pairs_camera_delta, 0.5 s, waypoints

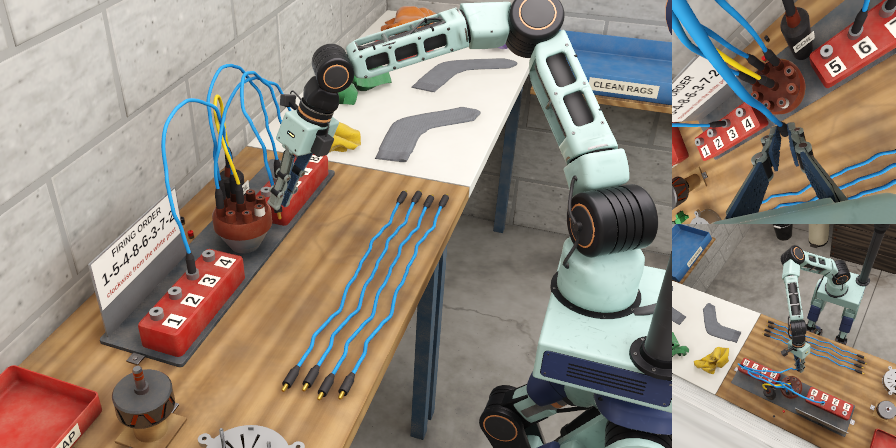R -106 -52 1446, -36 78 52, 59 -24 77, 14. Base. Camera 924, -2 -83 -56

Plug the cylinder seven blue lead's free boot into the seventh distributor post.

position x=-19 y=-55 z=+37 rotation rx=+13.6 ry=-13.5 rz=+4.5 grip=-14
